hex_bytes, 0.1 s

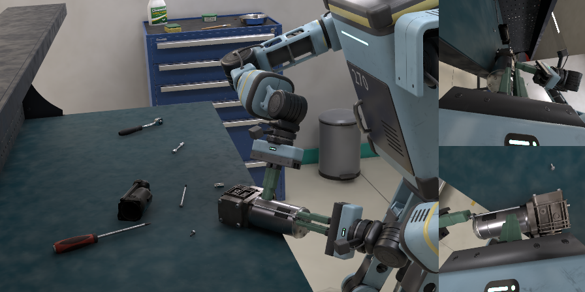R 79 612 1330, -27 90 -34, -81 -2 58, 0. L 150 632 1239, -81 -2 59, 22 -93 28, 7. Base. Camera 697, -2 34 94, 100 5 0

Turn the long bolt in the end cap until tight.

800800800800800800FFF8048098058147F2A9FFFF800800800
